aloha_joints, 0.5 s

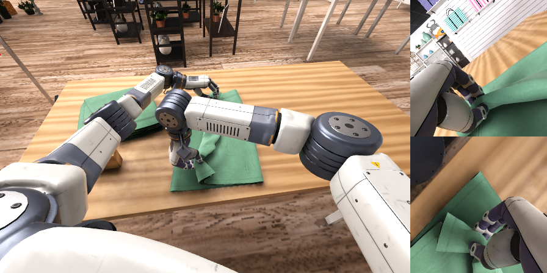R joints 81 -16 -93 79 80 -90 -30, 395 163 52, 37 -52 -77, -44 63 -63, 2, tips 16 40 123, 21 57 125, 4 58 124, -12 53 122, -28 55 109. L joints 60 30 -47 34 128 -68 -91, 722 233 46, 24 -53 -81, -34 74 -58, 1, tips 16 -42 122, 20 -57 125, 4 -57 124, -13 -54 122, -28 -56 109. Torso joints 634. Base. Head 22 50. Camera 121 29 541, 60 24 -77, 37 -93 0
[1.053, 0.524, -0.818, 0.588, 2.238, -1.186, -1.587, 0.01, 0.016, -0.042, 0.122, 0.020, -0.057, 0.125, 0.004, -0.057, 0.124, -0.013, -0.054, 0.122, -0.028, -0.056, 0.109, 1.416, -0.274, -1.620, 1.371, 1.401, -1.567, -0.531, 0.02, 0.016, 0.040, 0.123, 0.021, 0.057, 0.125, 0.004, 0.058, 0.124, -0.012, 0.053, 0.122, -0.028, 0.055, 0.109, 0.634, 0.000, 0.000, 0.000, 0.383, 0.872]

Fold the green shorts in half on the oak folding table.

[1.055, 0.518, -0.814, 0.561, 2.244, -1.205, -1.610, 0.00, 0.016, -0.048, 0.120, 0.021, -0.053, 0.123, 0.004, -0.056, 0.124, -0.013, -0.054, 0.122, -0.028, -0.057, 0.109, 1.393, -0.292, -1.622, 1.357, 1.370, -1.579, -0.532, 0.00, 0.016, 0.048, 0.120, 0.020, 0.051, 0.123, 0.004, 0.055, 0.124, -0.012, 0.054, 0.122, -0.028, 0.055, 0.109, 0.634, 0.000, 0.000, 0.000, 0.383, 0.872]
